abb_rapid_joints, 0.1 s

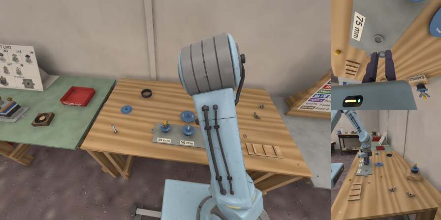R joints -44 32 -52 130 30 41 -1, 439 7 80, 1 -5 -100, 74 67 -3, 17. Torso joints 508. Base. Camera 17 194 653, 65 8 -76, 12 -99 0
MoveAbsJ [-43.7,32.3,-52.3,129.5,29.7,41.0,-1.0], vmax, fine, tool0;
g_MoveTo 17.3;
Set_torso [508.5];
Set_base [0.0,0.0,0.0];

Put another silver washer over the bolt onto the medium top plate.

MoveAbsJ [-49.7,28.4,-49.3,128.7,24.1,42.6,-6.0], vmax, fine, tool0;
g_MoveTo 0.0;
Set_base [0.0,-0.2,0.0];
